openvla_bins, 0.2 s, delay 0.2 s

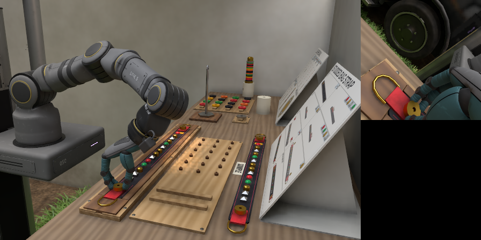R -131 136 686, -1 96 28, -95 -10 30, 15, tips 12 25 104, 20 54 105, 5 52 105. Base. Camera 1140, 1 -96 -28

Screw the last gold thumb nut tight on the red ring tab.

128 127 128 129 83 115 56 128 126 128 128 130 128 128 130 128 128 128 128
